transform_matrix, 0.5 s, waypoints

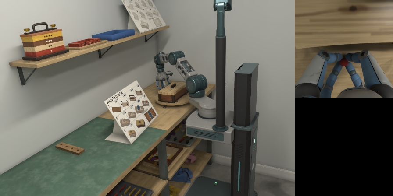R 591 -359 59, -11 0 -99, 73 68 -8, 18, tips 0 -18 157, 19 0 157, 0 19 157, -19 0 157. Base. Camera -495 1549 817, 52 -78 -35, -85 -52 -9
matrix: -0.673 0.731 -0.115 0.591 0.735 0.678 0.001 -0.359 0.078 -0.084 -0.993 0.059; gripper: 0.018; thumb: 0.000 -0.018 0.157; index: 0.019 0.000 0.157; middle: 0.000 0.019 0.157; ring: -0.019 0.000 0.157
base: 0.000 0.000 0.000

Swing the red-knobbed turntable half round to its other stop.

matrix: -0.724 0.680 -0.120 0.595 0.685 0.728 -0.008 -0.351 0.082 -0.088 -0.993 0.060; gripper: 0.003; thumb: 0.000 -0.010 0.153; index: 0.008 -0.001 0.152; middle: 0.000 0.007 0.152; ring: -0.005 -0.001 0.150
base: 0.000 0.000 -0.001
